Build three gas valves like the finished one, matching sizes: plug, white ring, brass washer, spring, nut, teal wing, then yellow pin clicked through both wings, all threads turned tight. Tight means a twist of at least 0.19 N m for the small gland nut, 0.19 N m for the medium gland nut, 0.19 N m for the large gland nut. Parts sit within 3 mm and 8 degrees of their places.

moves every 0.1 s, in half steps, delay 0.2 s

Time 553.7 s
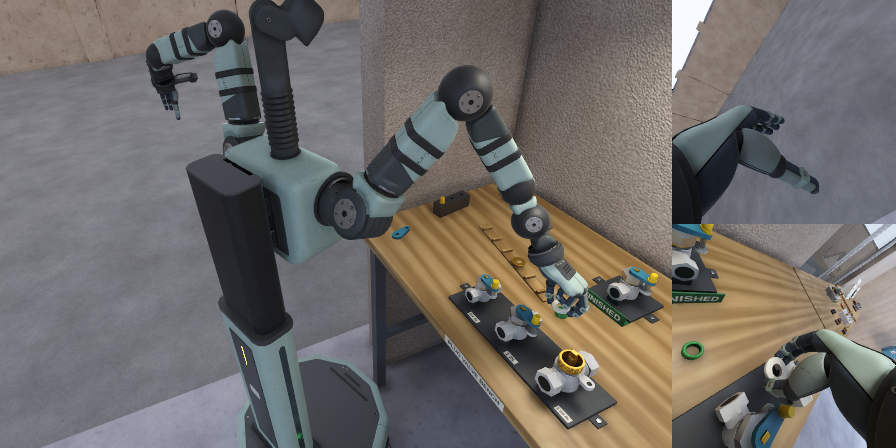C536 R605674402501600502572501431029t513518605i520559605m506561605r492536547e548567427 L362624586498600502541503409081t513510603i518411604m503411605r489410602e428556532

R489486415500486500500e506506485
R491498433500490500500e514512484
R494504448500492500500e518514487
R495514468e519516489
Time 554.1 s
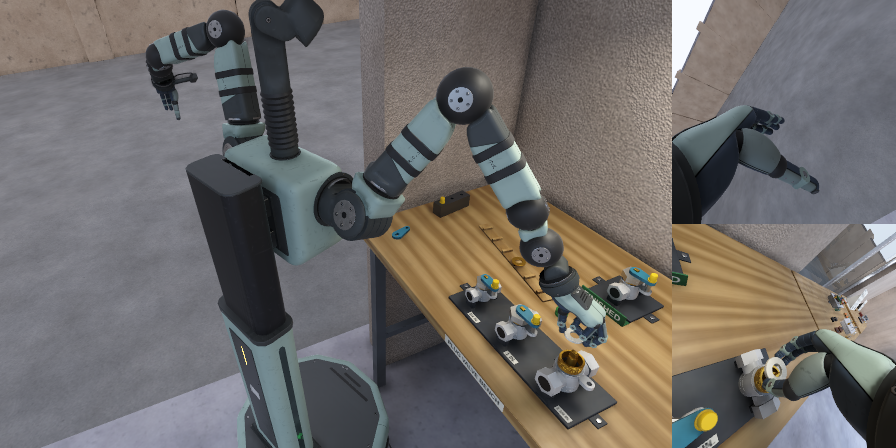C536 R603672382500600502579501439029t513518605i520559605m506561605r492536547e549568424 L362624587498600502541503409081t513510603i518411604m503411605r489410602e429556532

R496518488e515514492
R498514498e509510494
Re504504499
hold
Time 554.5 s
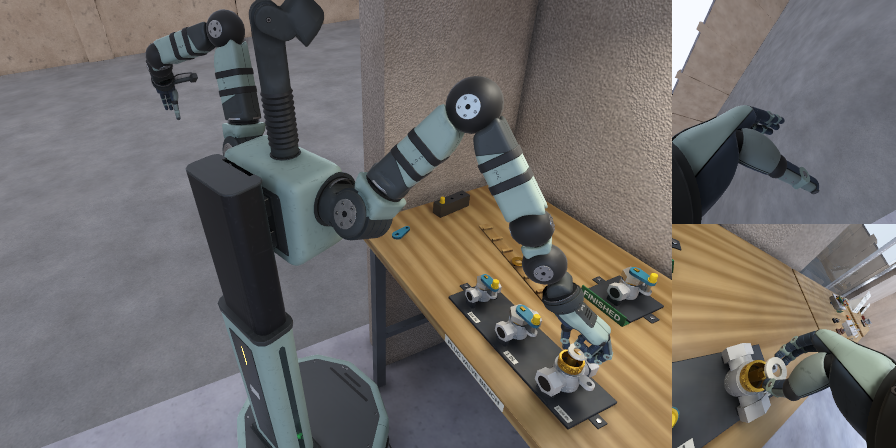C536 R602675380500600502580501440029t513518605i520559605m506561605r492536547e552571422 L362624586498600502541503409081t513510603i518411604m503411605r489410602e429556532

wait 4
R498498500
hold
hold
hold
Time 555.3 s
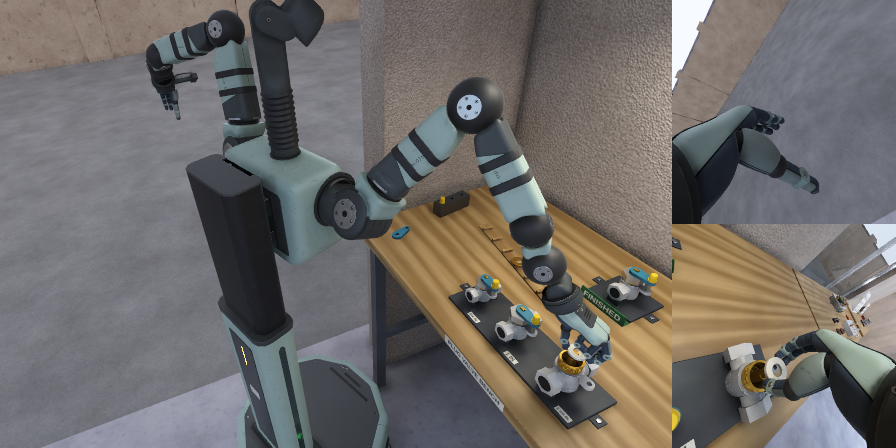C536 R602675380500600502580501440029t513518605i520559605m506561605r492536547e552571423 L362624587498600502541503409081t513510603i518411604m503411605r489410602e429556532

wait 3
R497500505
R495500507
R495500509
R497500509
R497500505
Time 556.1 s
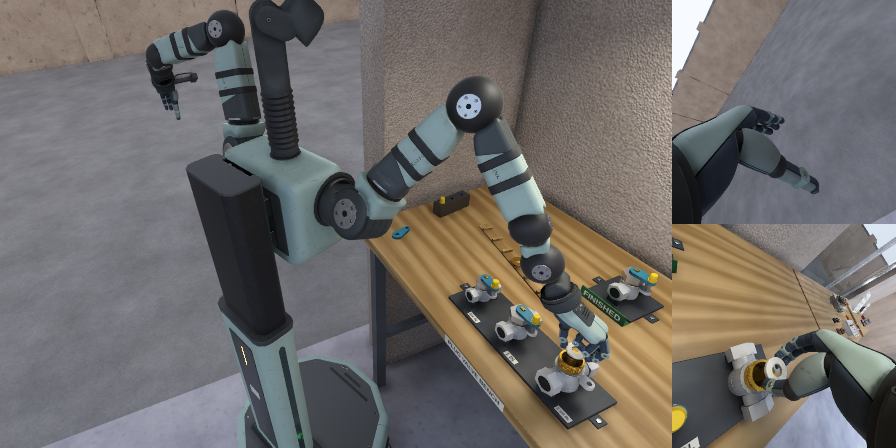C536 R602675382500600502580501440029t513518605i520559605m506561605r492536547e552571424 L362624587498600502541503409081t513510603i518411604m503411605r489410602e429556532

hold
R499506496
R501512492
R499516494t501509498r500501499
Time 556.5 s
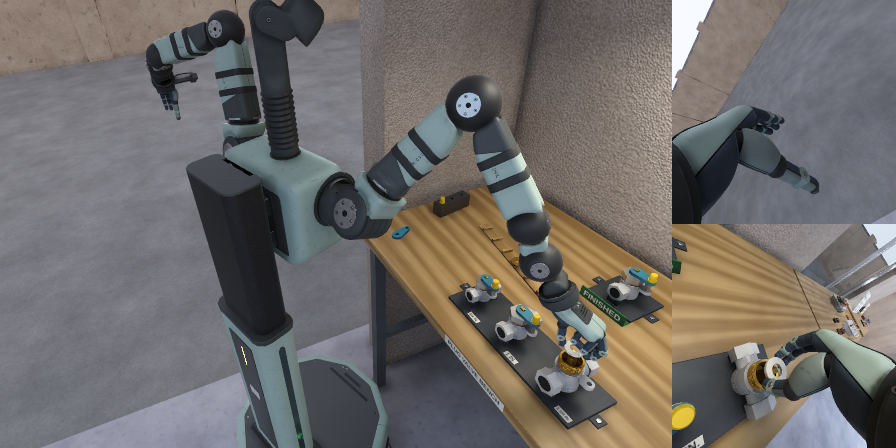C536 R602676382500600502580501440029t513518605i520559605m506561605r492536547e552571424 L362624587498600502541503409081t513510603i518411604m503411605r489410602e429556532

R498514498
R498510500
hold
hold
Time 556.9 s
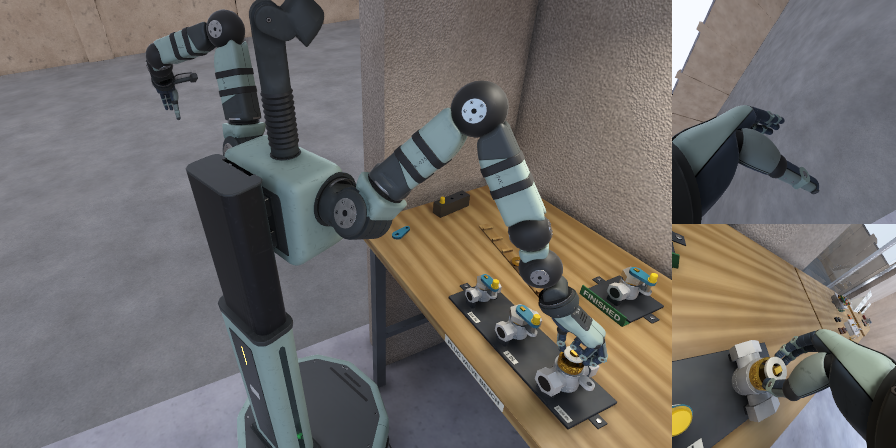C536 R602679381500600502580501440029t513518604i520559605m506561605r492537547e554573423 L362624586498600502541503409081t513510603i518411604m503411605r489410602e429556532

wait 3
R498502498
R498506498
R498508498
hold
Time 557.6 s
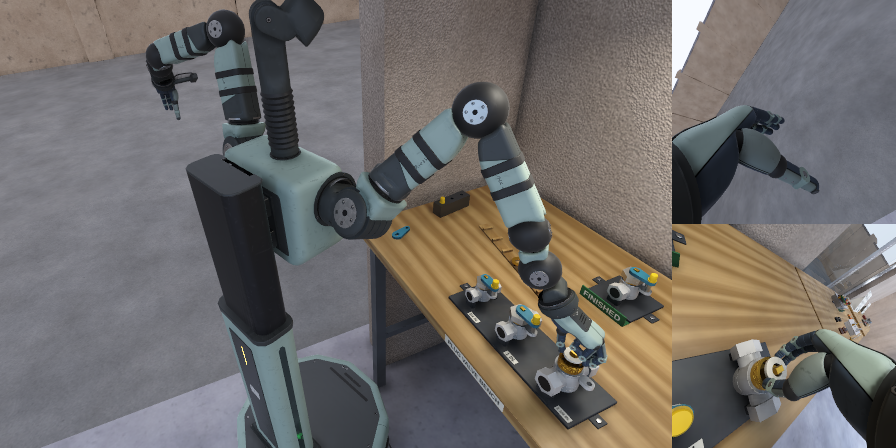C536 R602680381500600502580501440029t513518604i520560605m506561605r492537547e555573422 L362624587498600502541503409081t513510603i518411604m503411605r489410602e429556532

Rt501506499i499497500m500497499
Rt500502500i500499500m500499500
Rt499500500i500501500m500501500
Rt500499500
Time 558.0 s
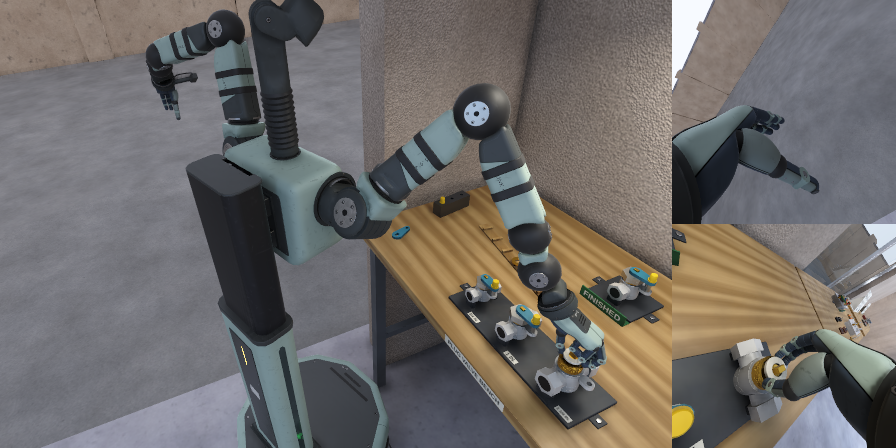C536 R602680381500600502580501440030t514518605i520560606m506561605r492537547e555573422 L362624587498600502541503409081t513510603i518411604m503411605r489410602e429556532

Ri500501500m500502501
Rt500499500i500501500
Rt500497500i500503500m500505501
Rt500494500i500507500m500509500r500499502
